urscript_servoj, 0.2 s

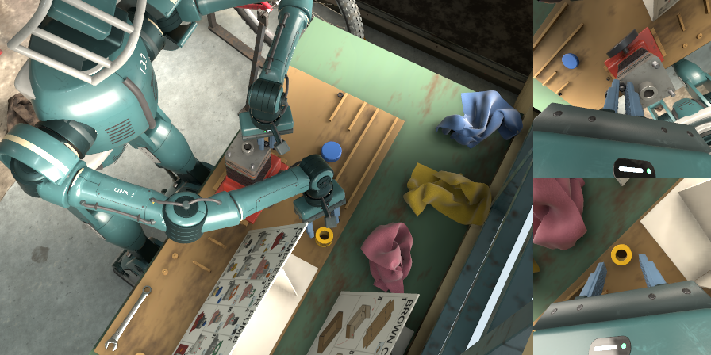R joints 85 -8 -102 49 -102 79 -88, 571 46 87, 22 -14 -97, -52 -86 0, 58. L joints 103 37 -94 116 101 -89 27, 384 111 227, 0 0 -100, -78 -63 0, 12. Torso joints 385. Base. Camera 750 -527 1696, -20 35 -91, 87 48 -1
servoj([1.4822, -0.1470, -1.7813, 0.8625, -1.7755, 1.3702, -1.5334]) # right
rq_move(121) # right
servoj([1.7940, 0.6529, -1.6369, 2.0203, 1.7638, -1.5523, 0.4682]) # left
rq_move(227) # left
set_torso([0.385])
set_base([0.000, 0.000, 0.0000])

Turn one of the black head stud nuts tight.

servoj([1.4827, -0.1475, -1.7816, 0.8630, -1.7759, 1.3707, -1.5322]) # right
servoj([1.7756, 0.6573, -1.6154, 2.0284, 1.7485, -1.5723, -0.0478]) # left
rq_move(255) # left
set_base([0.000, 0.000, 0.0001])
